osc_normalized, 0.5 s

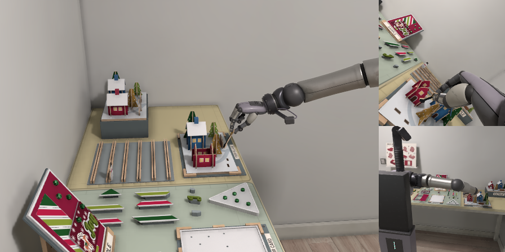R 405 -572 122, 49 -3 -87, 87 -4 49, 0, tips 13 34 104, 14 46 105, 5 37 57, -8 35 52. Base. Camera 646 424 614, -9 -90 -43, -100 10 1

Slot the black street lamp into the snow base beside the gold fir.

[0.052, -0.062, -0.131, 0.045, 0.525, -0.069, 0.99, 0.000, 0.000, 0.000, 0.000, 0.000, 0.000, 0.000, 0.000, 0.000, 0.000, 0.000, 0.000, 0.000, 0.000, 0.000]
